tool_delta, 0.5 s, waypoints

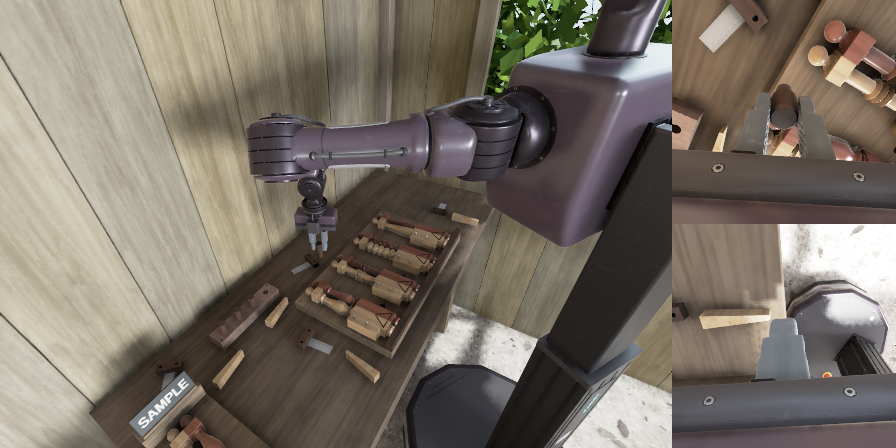R 513 615 985, 0 100 0, 84 0 -55, 0. L -85 611 736, 0 100 0, 99 0 -16, 21. Base. Camera 1546, -4 59 81, 100 6 0

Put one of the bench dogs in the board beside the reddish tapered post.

R501500500500500500501 L606655501499500521479 B500500500
